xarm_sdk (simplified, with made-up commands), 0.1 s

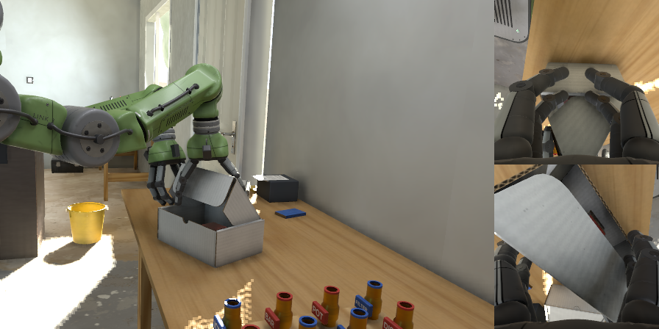R 544 13 130, 12 4 -99, -92 38 -10, 126, tips 17 -78 145, 18 73 147, -18 76 146, -18 -74 147. L 500 147 91, 9 -26 -96, 95 31 1, 20, tips 18 18 147, 18 -18 147, -18 -19 147, -18 20 147. Base. Camera 158 -860 372, 47 86 -17, 88 -47 6
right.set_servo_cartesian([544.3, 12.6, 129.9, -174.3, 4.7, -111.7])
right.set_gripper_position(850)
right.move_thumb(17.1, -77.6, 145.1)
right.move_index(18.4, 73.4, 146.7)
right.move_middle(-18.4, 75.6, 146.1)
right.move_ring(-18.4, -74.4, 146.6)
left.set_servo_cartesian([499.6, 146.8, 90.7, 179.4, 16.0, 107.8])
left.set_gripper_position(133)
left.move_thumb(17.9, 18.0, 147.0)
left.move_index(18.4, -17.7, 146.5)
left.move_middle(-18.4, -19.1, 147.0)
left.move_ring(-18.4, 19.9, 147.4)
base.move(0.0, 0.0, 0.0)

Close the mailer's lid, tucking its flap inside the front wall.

right.set_servo_cartesian([545.7, 9.4, 129.9, -174.6, 5.3, -115.4])
right.set_gripper_position(798)
right.move_thumb(18.9, -71.6, 147.4)
right.move_index(18.4, 73.3, 146.8)
right.move_middle(-18.4, 68.6, 148.6)
right.move_ring(-18.4, -74.1, 146.4)
left.set_servo_cartesian([496.2, 146.1, 77.1, 179.8, 14.6, 107.8])
left.set_gripper_position(134)
left.move_thumb(17.3, 17.9, 147.0)
left.move_index(18.4, -17.8, 147.2)
left.move_middle(-18.4, -40.2, 151.6)
left.move_ring(-18.4, 24.0, 149.0)
base.move(0.0, -0.1, 0.0)
